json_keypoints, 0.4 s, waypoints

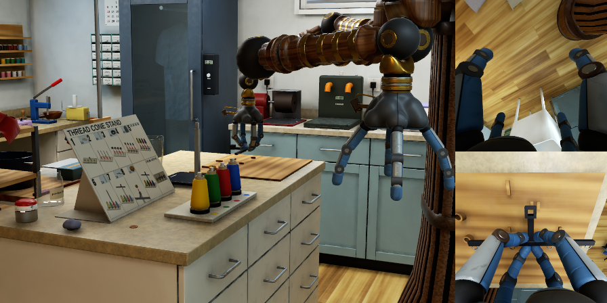R 650 -588 932, 0 0 -100, -85 -53 0, 14, tips 0 -19 178, 19 -1 179, -2 15 176, -15 2 177. L 150 746 1099, 0 0 -100, 0 -100 0, 195, tips 0 110 179, 110 0 179, 0 -110 179, -110 0 179. Base. Camera 248 2052 1376, 18 -97 -17, -98 -18 0
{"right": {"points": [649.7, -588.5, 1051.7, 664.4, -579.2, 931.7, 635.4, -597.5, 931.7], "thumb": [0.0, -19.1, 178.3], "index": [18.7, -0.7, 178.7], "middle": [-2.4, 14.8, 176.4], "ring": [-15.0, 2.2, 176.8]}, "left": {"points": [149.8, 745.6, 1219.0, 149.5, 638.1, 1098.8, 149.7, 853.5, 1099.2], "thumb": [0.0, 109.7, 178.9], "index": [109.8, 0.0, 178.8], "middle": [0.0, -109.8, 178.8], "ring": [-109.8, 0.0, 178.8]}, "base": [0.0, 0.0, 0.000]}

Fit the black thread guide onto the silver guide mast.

{"right": {"points": [646.3, -492.1, 1092.2, 654.5, -486.4, 972.2, 637.6, -497.1, 972.2], "thumb": [0.0, -1.1, 167.3], "index": [-8.2, -0.1, 161.9], "middle": [7.7, -1.2, 166.4], "ring": [3.0, -7.8, 165.8]}, "left": {"points": [149.8, 746.0, 1218.8, 149.7, 638.3, 1098.7, 149.9, 853.7, 1098.8]}, "base": [-0.1, 0.3, 0.001]}
